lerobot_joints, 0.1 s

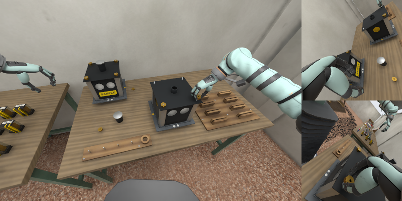R joints 65 59 -45 82 144 -102 -34, 509 -221 1012, 0 0 -100, -16 99 0, 15, tips 13 26 104, 18 53 105, 3 54 105. L joints 64 112 -55 104 144 -65 -10, 438 424 1122, 0 0 -100, -82 57 0, 36, tips 13 -15 105, 18 -63 106, 3 -64 105. Torso joints 268. Base. Head 2 42. Camera 128 4 1394, 67 2 -74, 3 -100 0
{"right_j1.pos": 64.8, "right_j2.pos": 59.0, "right_j3.pos": -44.6, "right_j4.pos": 81.7, "right_j5.pos": 144.0, "right_j6.pos": -102.4, "right_j7.pos": -34.4, "right_grip.pos": 19, "right_thumb_x.pos": 12.9, "right_thumb_y.pos": 25.7, "right_thumb_z.pos": 104.1, "right_index_x.pos": 17.6, "right_index_y.pos": 52.6, "right_index_z.pos": 104.7, "right_middle_x.pos": 2.9, "right_middle_y.pos": 54.3, "right_middle_z.pos": 105.1, "left_j1.pos": 64.1, "left_j2.pos": 111.6, "left_j3.pos": -55.5, "left_j4.pos": 103.7, "left_j5.pos": 143.7, "left_j6.pos": -64.6, "left_j7.pos": -10.5, "left_grip.pos": 44, "left_thumb_x.pos": 13.1, "left_thumb_y.pos": -15.2, "left_thumb_z.pos": 104.7, "left_index_x.pos": 17.8, "left_index_y.pos": -63.3, "left_index_z.pos": 105.7, "left_middle_x.pos": 3.1, "left_middle_y.pos": -63.5, "left_middle_z.pos": 105.0, "t1.pos": 267.7, "forward.pos": 0.0, "left.pos": 0.0, "turn_left.pos": 0.0, "pan.pos": 1.9, "tilt.pos": 41.8}

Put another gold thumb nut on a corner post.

{"right_j1.pos": 64.6, "right_j2.pos": 58.9, "right_j3.pos": -44.6, "right_j4.pos": 81.6, "right_j5.pos": 143.7, "right_j6.pos": -102.3, "right_j7.pos": -34.7, "right_grip.pos": 1, "right_thumb_x.pos": 14.0, "right_thumb_y.pos": 40.5, "right_thumb_z.pos": 99.1, "right_index_x.pos": 16.8, "right_index_y.pos": 45.1, "right_index_z.pos": 101.9, "right_middle_x.pos": 4.2, "right_middle_y.pos": 47.0, "right_middle_z.pos": 102.1, "left_j1.pos": 64.1, "left_j2.pos": 111.6, "left_j3.pos": -55.5, "left_j4.pos": 103.7, "left_j5.pos": 143.7, "left_j6.pos": -64.6, "left_j7.pos": -10.5, "left_grip.pos": 45, "left_thumb_x.pos": 13.2, "left_thumb_y.pos": -15.2, "left_thumb_z.pos": 104.7, "left_index_x.pos": 17.8, "left_index_y.pos": -63.4, "left_index_z.pos": 105.7, "left_middle_x.pos": 3.0, "left_middle_y.pos": -63.9, "left_middle_z.pos": 105.0, "t1.pos": 267.7, "forward.pos": 0.0, "left.pos": 0.0, "turn_left.pos": 0.0, "pan.pos": 2.0, "tilt.pos": 41.8}
